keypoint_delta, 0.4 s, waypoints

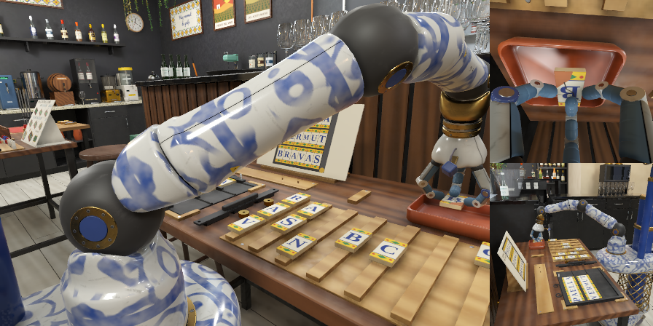R 431 252 600, 15 97 18, -32 -12 94, 22, tips 0 -31 133, 22 13 132, 0 0 127. Base. Camera 291, -1 25 97, 100 4 0

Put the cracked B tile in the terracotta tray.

R502506500497498514507502485t500504498i495492496m499501501 B500500500
